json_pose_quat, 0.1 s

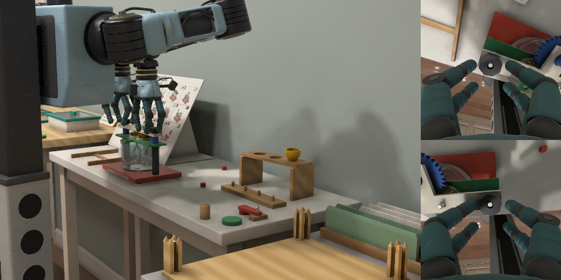R 318 -1 156, 0 -3 -100, -26 -97 2, 38, tips 19 -27 131, 19 27 131, -19 27 131, -19 -27 131. L 357 178 155, 1 2 -100, 13 -99 -2, 38, tips 18 27 131, 19 -27 131, -19 -27 131, -19 27 131. Base. Camera -755 -1329 430, 69 70 -18, 71 -70 0
{"right": {"position": [0.318, -0.001, 0.156], "rotation": [0.013, 0.991, -0.130, 0.004], "gripper": 0.038, "thumb": [0.019, -0.027, 0.131], "index": [0.019, 0.027, 0.131], "middle": [-0.019, 0.027, 0.131], "ring": [-0.019, -0.027, 0.131]}, "left": {"position": [0.357, 0.178, 0.155], "rotation": [0.011, -0.998, -0.067, -0.004], "gripper": 0.038, "thumb": [0.018, 0.027, 0.131], "index": [0.019, -0.027, 0.131], "middle": [-0.019, -0.027, 0.131], "ring": [-0.019, 0.027, 0.131]}, "base": [0.000, 0.000, 0.000]}

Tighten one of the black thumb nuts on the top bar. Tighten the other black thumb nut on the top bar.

{"right": {"position": [0.318, -0.012, 0.156], "rotation": [0.011, 0.985, 0.170, 0.007], "gripper": 0.037, "thumb": [0.019, -0.027, 0.130], "middle": [-0.019, 0.026, 0.131]}, "left": {"position": [0.362, 0.168, 0.156], "rotation": [0.011, -0.933, -0.360, 0.000], "index": [0.019, -0.027, 0.132], "ring": [-0.019, 0.026, 0.131]}}
